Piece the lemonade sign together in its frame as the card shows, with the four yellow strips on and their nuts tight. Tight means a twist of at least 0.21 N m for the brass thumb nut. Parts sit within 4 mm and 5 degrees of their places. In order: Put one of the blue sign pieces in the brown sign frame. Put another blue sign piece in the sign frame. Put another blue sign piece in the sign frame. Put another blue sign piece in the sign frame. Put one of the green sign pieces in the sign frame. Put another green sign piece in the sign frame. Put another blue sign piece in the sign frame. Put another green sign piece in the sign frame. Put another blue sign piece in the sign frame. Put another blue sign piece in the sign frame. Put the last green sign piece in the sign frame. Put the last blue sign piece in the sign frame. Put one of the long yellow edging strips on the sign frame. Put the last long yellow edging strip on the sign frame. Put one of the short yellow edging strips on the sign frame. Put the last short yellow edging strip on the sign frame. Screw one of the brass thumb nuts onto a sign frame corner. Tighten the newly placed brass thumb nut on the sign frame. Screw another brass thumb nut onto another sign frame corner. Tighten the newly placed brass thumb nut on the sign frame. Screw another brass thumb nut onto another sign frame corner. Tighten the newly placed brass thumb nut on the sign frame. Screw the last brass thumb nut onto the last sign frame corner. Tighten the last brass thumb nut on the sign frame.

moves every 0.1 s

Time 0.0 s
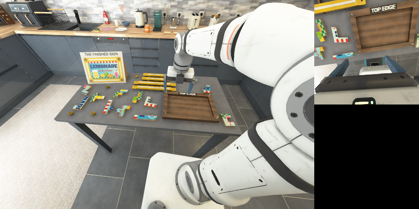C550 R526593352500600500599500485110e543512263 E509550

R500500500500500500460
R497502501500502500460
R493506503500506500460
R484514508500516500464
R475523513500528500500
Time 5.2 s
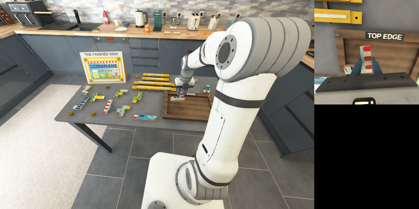C550 R544627379499600500599500516028e543520299 E509550

R546500507500444500500
R548500507500444499500
R551500507500445499500
R554500507500447499500
R554501507500450500500
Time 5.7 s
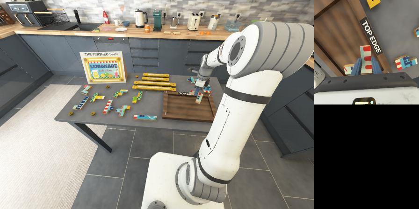C550 R569627383500600500547500588028e553522304 E509550

R545508506501462500500
R533515505501477499500
R518518503500489499500
R506515501
R501509500
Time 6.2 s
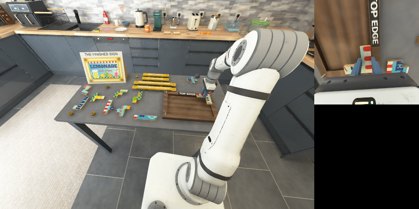C550 R584634385500600500509500600028e560526309 E509550

hold
hold
hold
R499503500500499500500
R500506501
R500506501
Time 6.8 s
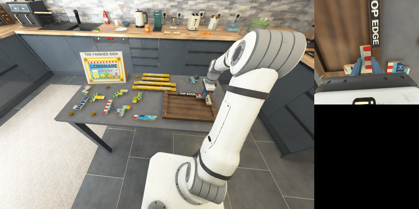C550 R584636385500600500509500600028e560527311 E509550

R500504500
R500503500
R500503500
R500503500
R500503500
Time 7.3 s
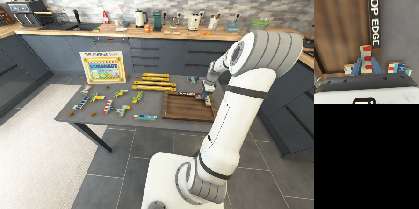C550 R584638385500600500509500600028e561528311 E509550

R500504500
R501504501
R501503501
hold
hold
R501501500500500500515
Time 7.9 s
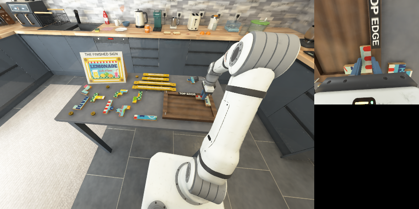C550 R584639386500600500509500600028e561528313 E509550

R501501500500500500510
hold
hold
hold
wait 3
R500493500
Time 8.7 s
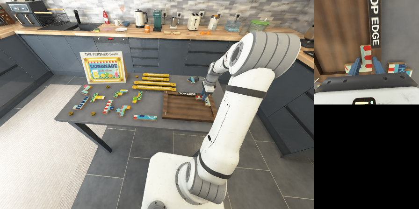C550 R584639386500600500509500600038e561528313 E509550

R498485500500500500507
R491476499
R481473497
R464481495
R449492493
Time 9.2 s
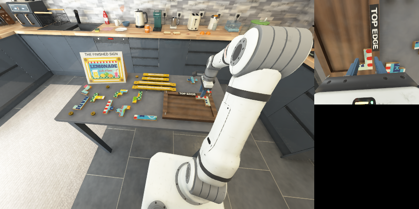C550 R579629385500600501509499600045e556524306 E509550

R440499492
R437500492
R436499492
R435499492500499501500
R435500491
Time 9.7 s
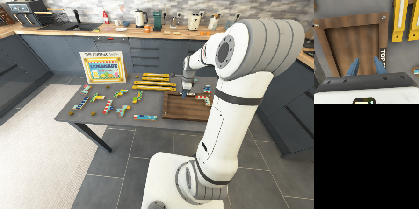C550 R542628380500600500508499600045e543521301 E509550

R435500491
R435500492
R436500492
R436500492
R435500492
